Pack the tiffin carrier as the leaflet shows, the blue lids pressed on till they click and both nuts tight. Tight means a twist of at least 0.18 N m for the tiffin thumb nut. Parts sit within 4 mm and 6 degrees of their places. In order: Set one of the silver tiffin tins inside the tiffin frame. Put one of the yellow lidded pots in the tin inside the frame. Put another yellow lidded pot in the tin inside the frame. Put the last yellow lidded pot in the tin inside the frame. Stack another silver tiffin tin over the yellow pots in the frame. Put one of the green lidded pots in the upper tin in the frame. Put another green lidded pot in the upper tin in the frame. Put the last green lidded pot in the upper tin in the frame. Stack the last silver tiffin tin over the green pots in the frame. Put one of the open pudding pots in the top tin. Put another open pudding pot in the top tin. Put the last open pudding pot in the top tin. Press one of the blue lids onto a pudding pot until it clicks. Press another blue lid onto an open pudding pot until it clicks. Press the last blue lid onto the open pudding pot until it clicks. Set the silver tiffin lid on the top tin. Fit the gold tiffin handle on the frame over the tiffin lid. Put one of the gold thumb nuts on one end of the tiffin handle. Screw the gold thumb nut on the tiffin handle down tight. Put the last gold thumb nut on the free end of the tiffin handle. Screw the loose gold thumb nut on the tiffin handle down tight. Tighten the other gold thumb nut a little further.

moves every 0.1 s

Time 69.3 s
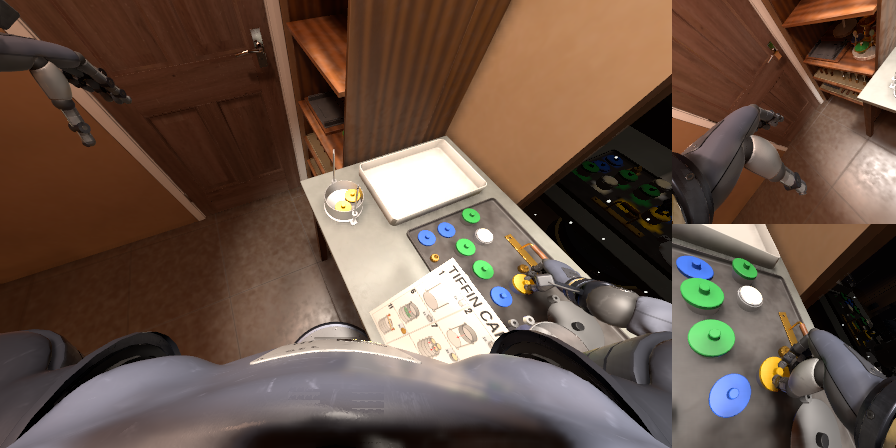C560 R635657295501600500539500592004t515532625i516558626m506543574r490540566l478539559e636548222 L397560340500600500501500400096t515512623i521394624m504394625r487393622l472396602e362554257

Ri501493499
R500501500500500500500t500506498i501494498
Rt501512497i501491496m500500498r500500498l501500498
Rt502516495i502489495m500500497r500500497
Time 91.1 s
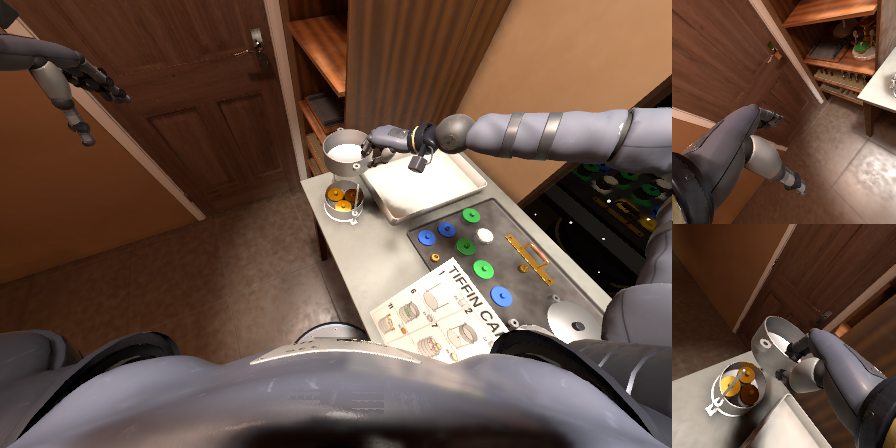C560 R521610363471595515423468556000t515542623i522554625m506554625r490543556l478541551e612544298 L398560340500600500501500400096t515512623i521394624m504394625r487393622l472396602e362554257

R502503499502489503500 Le500499500
R502504499502487504500
R503514498502490503500
R501522499502494502500
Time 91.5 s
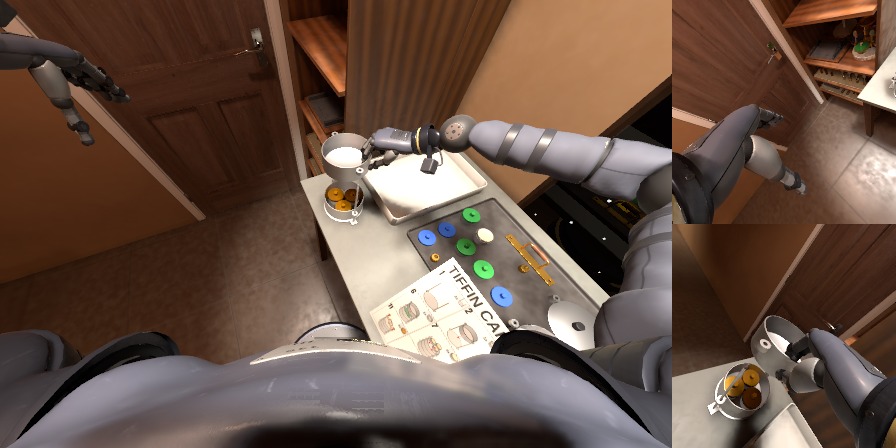C560 R521612362466593512417464544000t514542623i522554625m506554625r490543556l478541551e614558295 L397560340500600500501500400096t515512623i521394624m504394625r487393622l472396602e362554257

R500523499
R499519500
R500510500
hold
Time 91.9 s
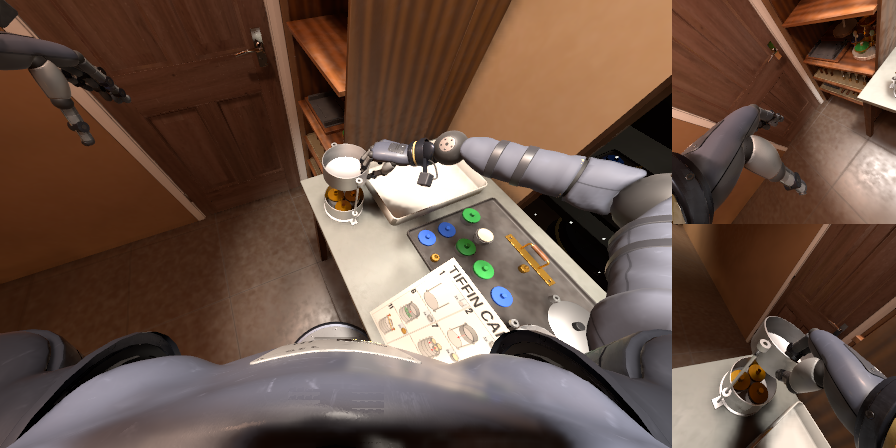C560 R521621362465593512416463540000t514542623i522554625m506554625r490543556l478541551e613565295 L398560340500600500501500400096t515512623i521394624m504394625r487393622l472396602e362554257

R500499499
hold
hold
R500499500
hold
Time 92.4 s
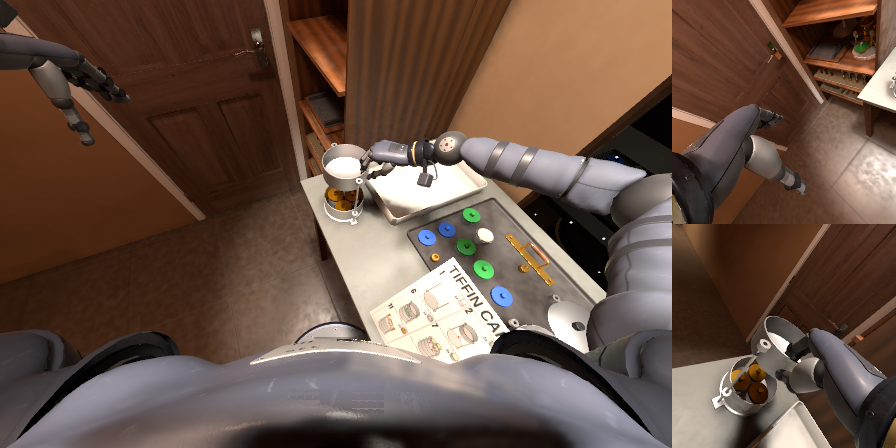C560 R521621362465593512416463540000t514542623i522554625m506554625r490543556l478541551e613564295 L398560340500600500501500400096t515512623i521394624m504394625r487393622l472396602e362554257

hold
hold
R500502500499500501500
R500506500
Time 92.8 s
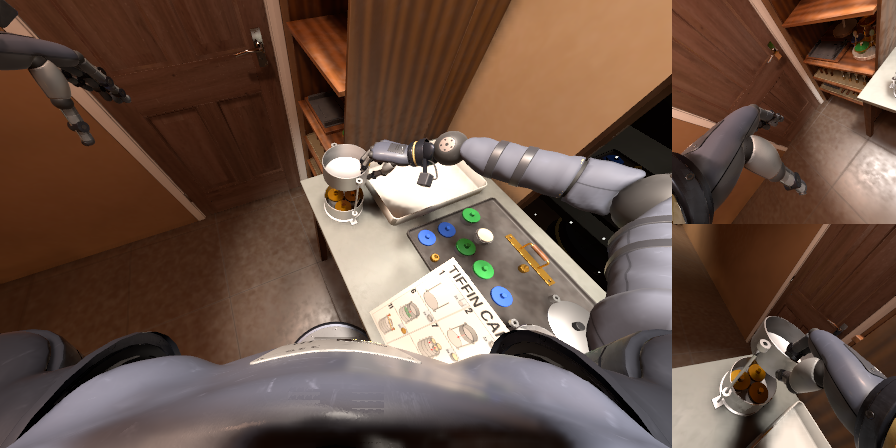C560 R521622362465593511416463541000t514542623i522554625m506554625r490543556l478541551e613565295 L397560340500600500501500400096t515512623i521394624m504394625r487393622l472396602e362554257

R500508500
R500507500
R500507499500500501500e499502500
R500506499e498503501
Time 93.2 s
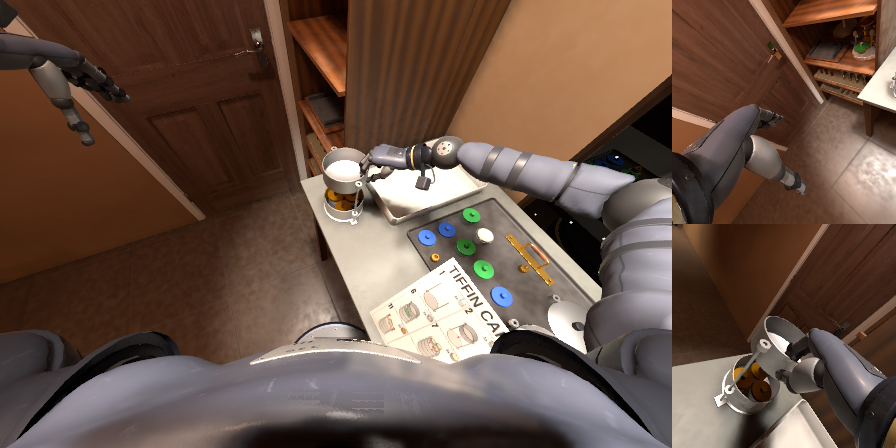C560 R521626362464593511416463541000t514542623i522554625m506554625r490543556l478541551e612567295 L398560340500600500501500400096t515512623i521394624m504394625r487393622l472396602e362554257

R500503500
hold
hold
hold
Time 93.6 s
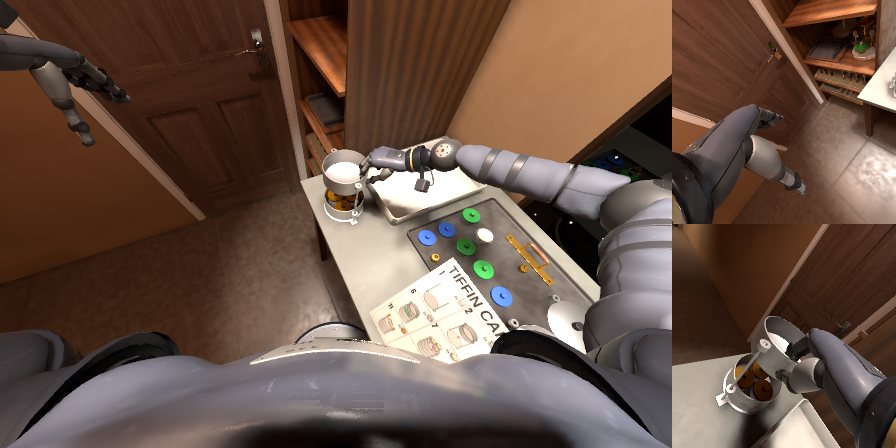C560 R521627362464593511417463541000t514542623i522554625m506554625r490543556l478541551e612568295 L398560340500600500501500400096t515512623i521394624m504394625r487393622l472396602e362554257

hold
R500510500
R500523500
R500532499
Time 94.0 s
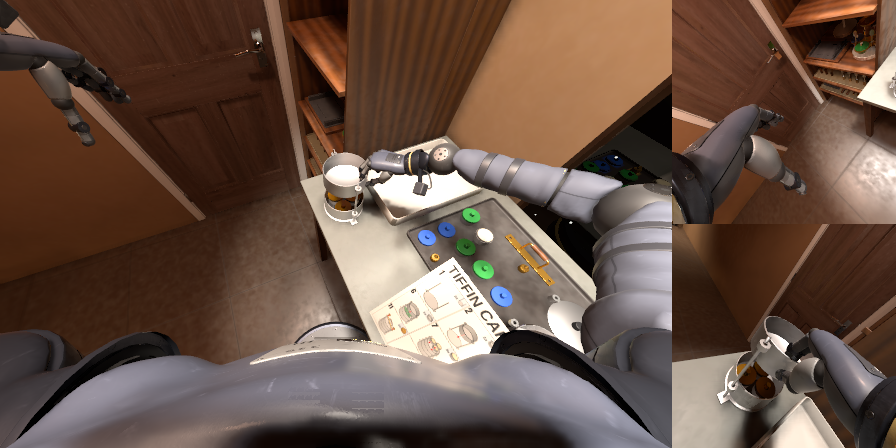C560 R521630362464593511417463541000t514542623i522554625m506554625r490543556l478541551e611571295 L398560340500600500501500400096t515512623i521394624m504394625r487393622l472396602e362554257

R500534500
R500533499
R500528499t502533481m499480486e492518498
R500519499
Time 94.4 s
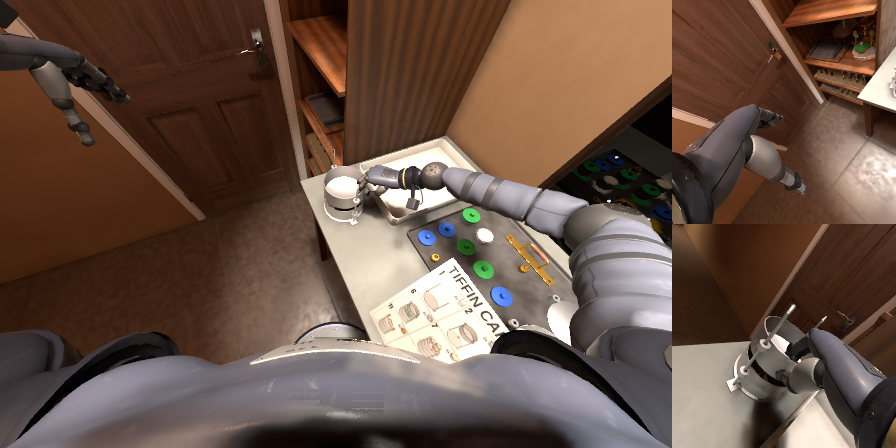C560 R521644362464593510417463541000t514542623i522554625m506554625r490543556l478541551e607581294 L397560340500600500501500400096t515512623i521394624m504394625r487393622l472396602e362554257

R500512499
R500505500
hold
hold
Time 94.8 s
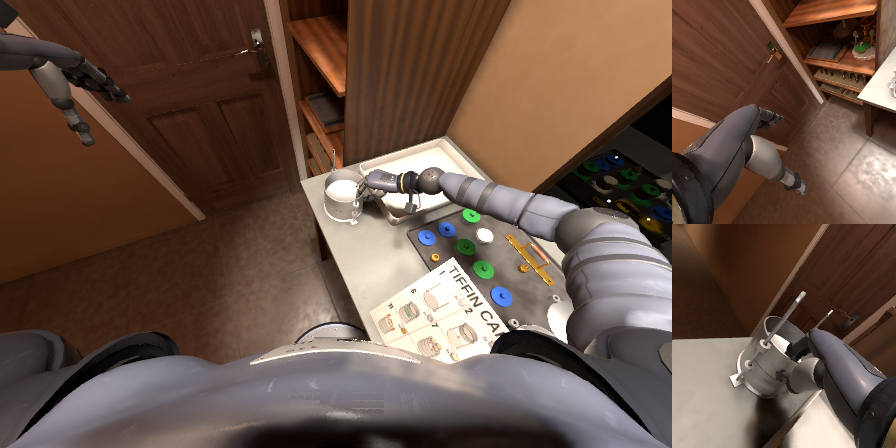C560 R521649362464593511417463541000t514542623i522554625m505554624r490543556l478541551e606583293 L397560340500600500501500400096t515512623i521394624m504394625r487393622l472396602e362554257

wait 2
R501500500t501518492i499489495m500489494
Rt500501500i500499500m500499500
Rt500499500i500502500m500501500
R500500499t499498500i499503500m499503500
Rt500497499i500503499m499503499
Rt500493500i500506500m500506500r500499502l500499501
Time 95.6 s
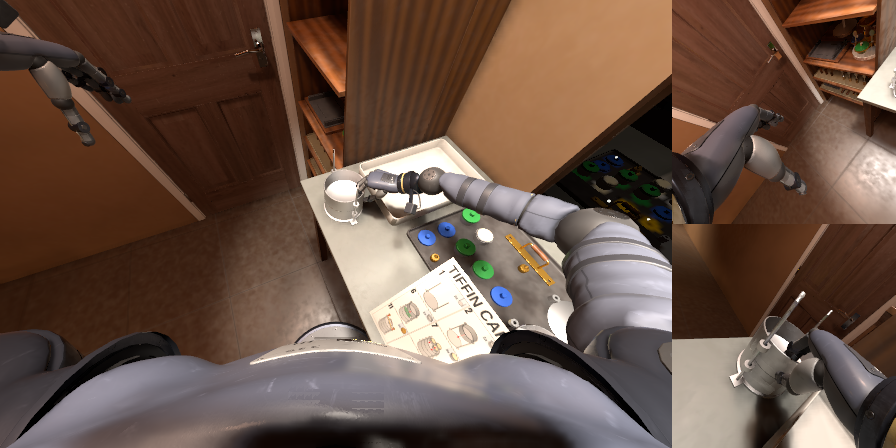C560 R521649362464593511417463541004t514539623i522557625m505557625r490543556l478541551e606583293 L398560340500600500501500400096t515512623i521394624m504394625r487393622l472396602e362554257

Rt501492500i501505500r500498504l501497503
Rt501494501r500499503l501498505
Ri501501500m501501500r500499506
hold
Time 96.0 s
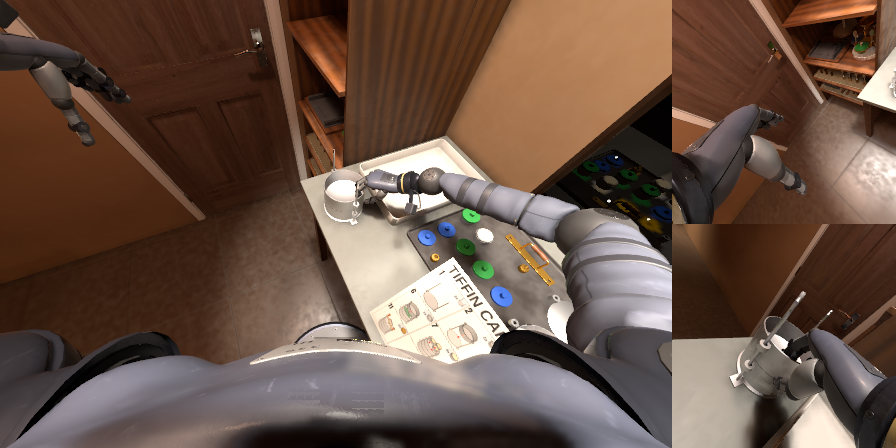C560 R521648362464593511417463541016t515531624i523562625m506562625r490541560l479539555e606583293 L398560340500600500501500400096t515512623i521394624m504394625r487393622l472396602e362554257

Rr500499505l500501503
R500499500r500500502l500500504
Rr500500502l500500502
Rl500500501
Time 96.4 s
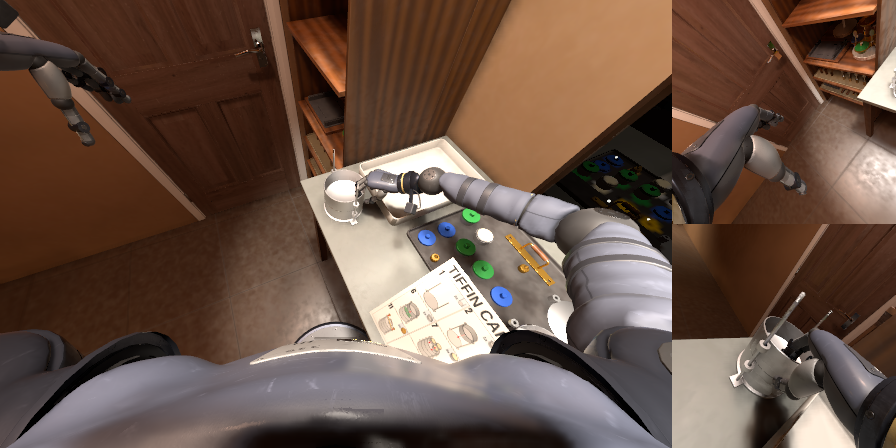C560 R521648362464593511417463541016t515531624i523562625m506562625r490540565l478539559e606583293 L397560340500600500501500400096t515512623i521394624m504394625r487393622l472396602e362554257

R500497500l501500501
R500492500
R500487500
R500482499
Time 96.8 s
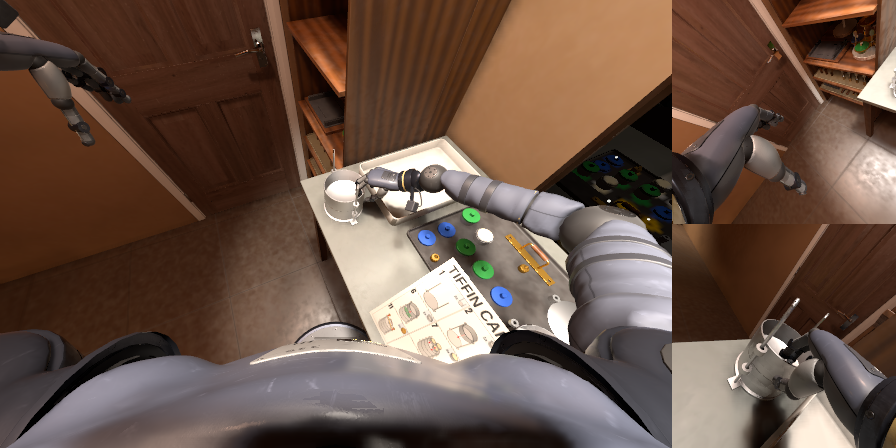C560 R521646362464593511417463541016t515531624i523562625m506562625r490540566l479539560e607581294 L397560340500600500501500400096t515512623i521394624m504394625r487393622l472396602e362554257

R500479500
R500480500
R500486500
R500494500
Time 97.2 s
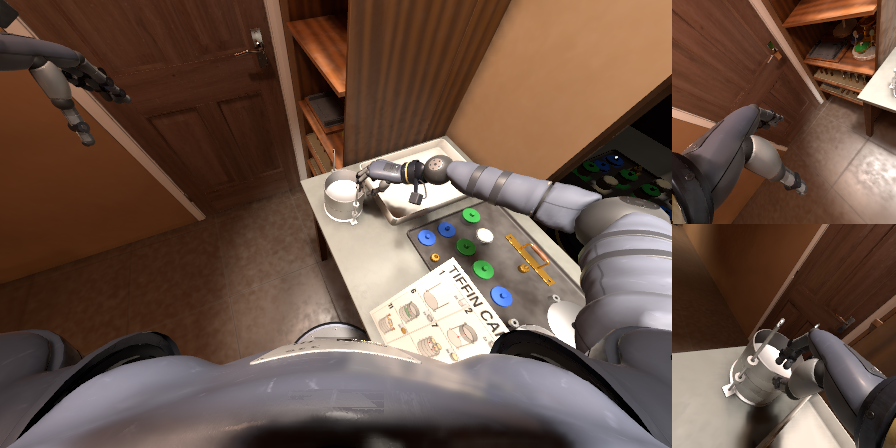C560 R521638362464593511417463541016t515531624i523562625m506562625r490540566l479539560e610576294 L398560340500600500501500400096t515512623i521394624m504394625r487393622l472396602e362554257

hold
hold
Rt500499501i500503501
R500500499t500490502i500513503m499494496
Rt500475502i498529502m499482476
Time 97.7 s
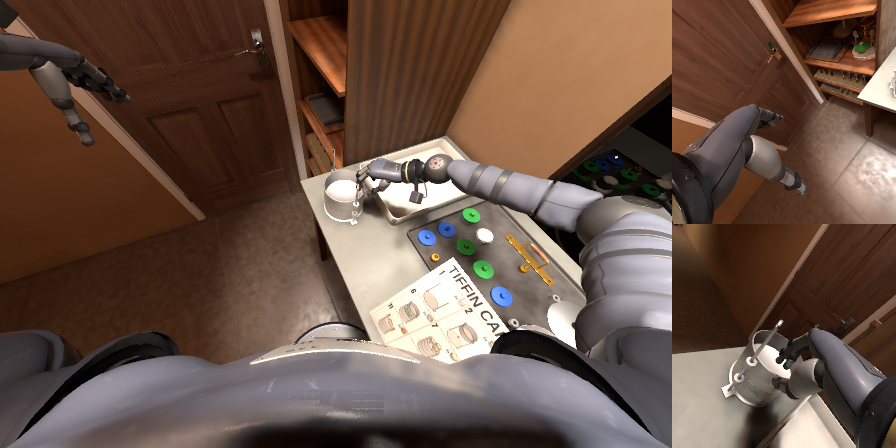C560 R521637362464593511417463541020t515529625i523566626m506561624r490540566l479539560e610576294 L398560340500600500501500400096t515512623i521394624m504394625r487393622l472396602e362554257

Rt500464499i495536499m499481459
Rt500466497i495530496m501490462
Ri494517496m501500474
Rm501501488
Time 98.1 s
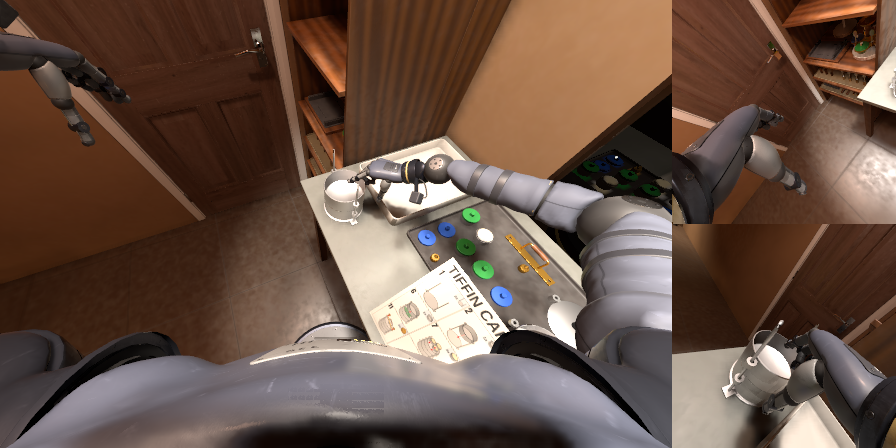C560 R521637362464593511417463541065t515493624i519602625m506543583r490540566l479539560e610576294 L398560340500600500501500400096t515512623i521394624m504394625r487393622l472396602e362554257

Ri497503499
hold
R505499499500500499500t500512501i499492501m500500499
R515497498500501498500t500517501i500488501
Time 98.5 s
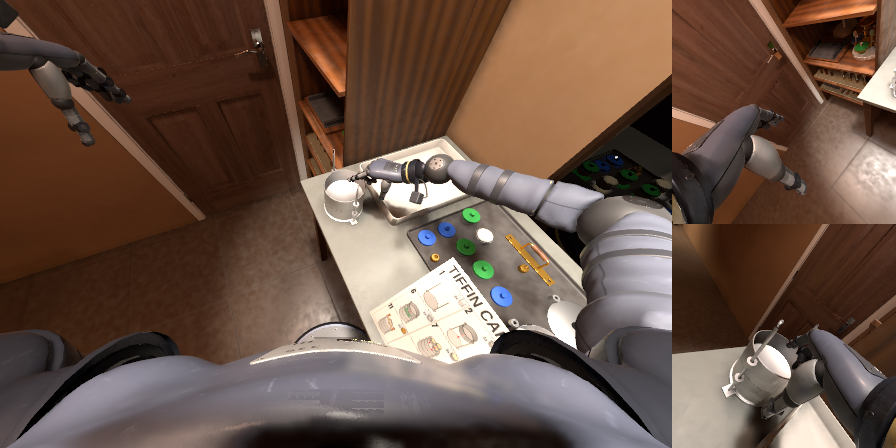C560 R522637362464593511416463541068t515490623i515603625m506543575r490540566l479539560e610576294 L398560340500600500501500400096t515512623i521394624m504394625r487393622l472396602e362554257

R529496496499503497500t500515501i500488501e516487489
R542497493498506496500t500512500i500493499e522482483
R550499489498508495500t500514500i500491499e525480478
R553501486497509493500t500514500i500490500
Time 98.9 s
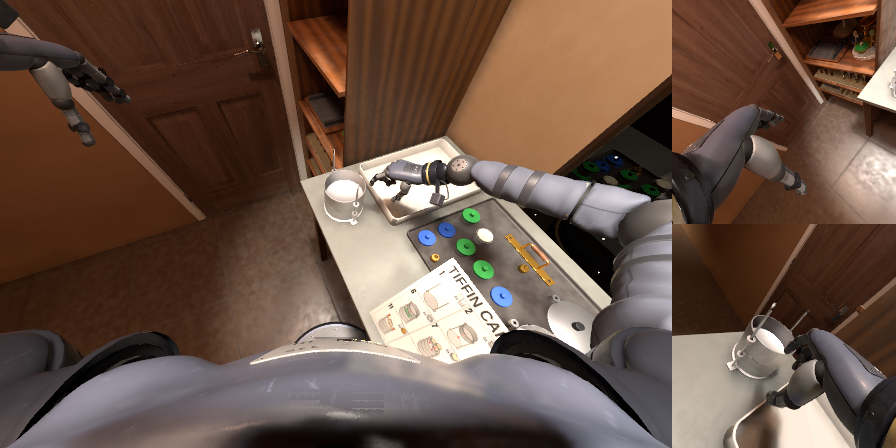C560 R538636359471595512418469548043t515509624i515589625m506544574r490540566l479539560e619569287 L398560340500600500501500400096t515512623i521394624m504394625r487393622l472396602e362554257

R552502483496510493500t500512500i500488500
R550502481496511492500t500509500i500488500
R549504479496511492500t500508500i500488500
R549505477496511492500t500499500i500498500
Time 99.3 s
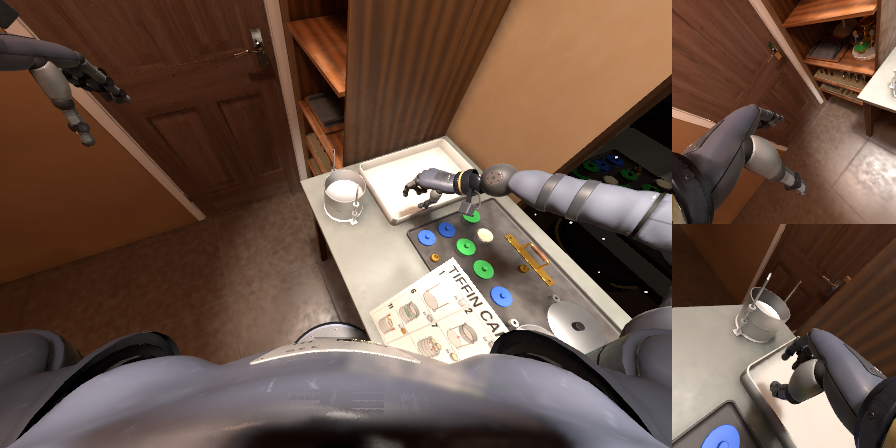C560 R560638351483598510424481562022t515522624i515574625m506544574r490540566l479539560e628560275 L397560340500600500501500400096t515512623i521394624m504394625r487393622l472396602e362554257

R548506474495510493500t500504499i500494499m500500498r500500499l500500499e515482470
R546507472495510494500t500499500i500498500m499500500r500499500l500499500
R545509471495509494500t500504499i500494499m500500499r500500499l500500499
R544511469495508494500t500501500i500499500m500500501r500500501l500500501
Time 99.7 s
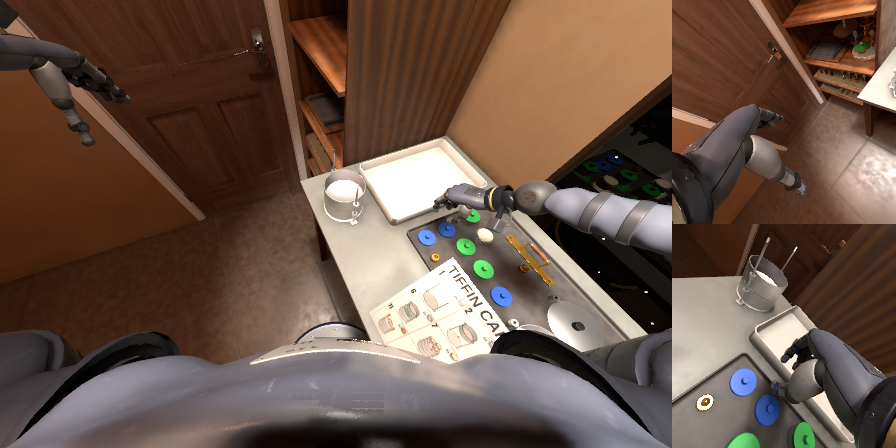C560 R581641339494600505433492574018t515524624i515570625m506543573r490540566l479539559e634554261 L397560340500600500501500400096t515512623i521394624m504394625r487393622l472396602e362554257

R542513469496507495500t500502500i500498500r500501500l500501500
R539517470497506496500t501506499i501494499m500500499r500500499l500500499
R531518475497504498500t500500501i500499500m500500501r500499500l501500500
R520518484498502499500t500504499i500496499m500500499r500500499l500500499
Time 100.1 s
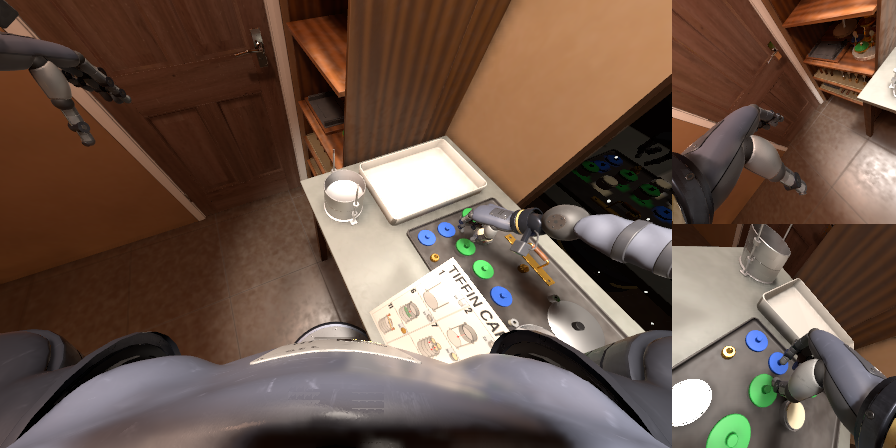C559 R597647327499600501439499580012t516528624i516565625m506543573r490540565l479539559e637553249 L397560340500600500501500400096t515512623i521394624m504394625r487393622l472396602e362554257

R510513492499501499500t499499500i499501500m500500501r500500501l500500501
R503507497t499499500i499502501
Rt500497501
Rt500498501
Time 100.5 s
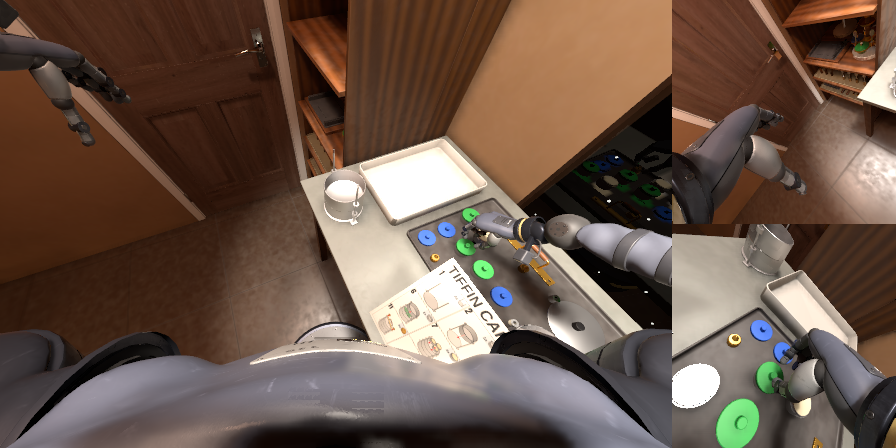C560 R600651324500600500440500580015t515526624i515568626m506543574r490540566l478539560e637553248 L398560340500600500501500400096t515512623i521394624m504394625r487393622l472396602e362554257

hold
hold
hold
R502507501t500506500i500494500
R504514501
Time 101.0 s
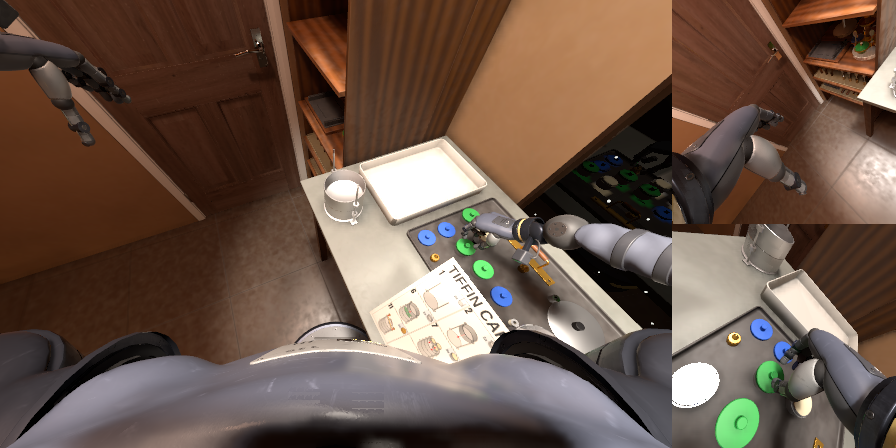C559 R600653325500600500440500580012t515528625i515566626m506543574r490540566l478539560e637554249 L398560340500600500501500400096t515512623i521394624m504394625r487393622l472396602e362554257

R503516501t500506500i500493500
R502513500501500500500t500505500i501493500
R500508500t500505500i501493500
Rt500500499i501493500
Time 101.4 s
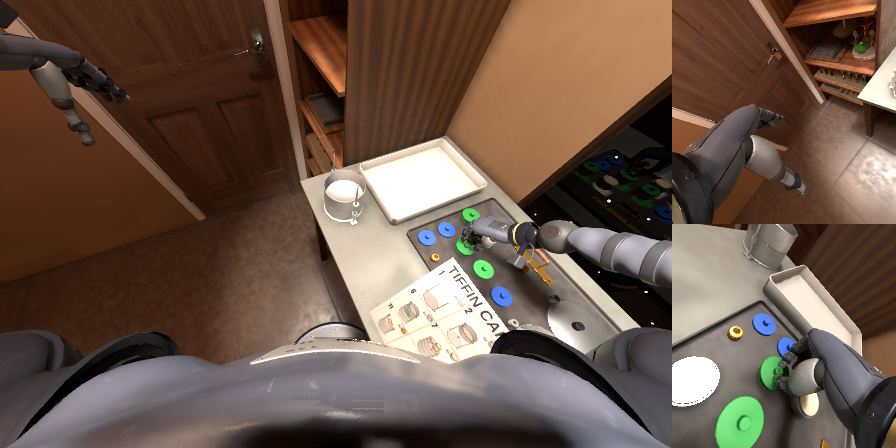C559 R601657325500600501440499580004t515532625i516558626m506543574r490540566l478539560e636555252 L397560340500600500501500400096t515512623i521394624m504394625r487393622l472396602e362554257

Rt500499499i501493499
Rt501506498i501495498
Rt501512498i501492497m500500498r500500498l501500498
Rt501516496i502489496m500500497r500500497
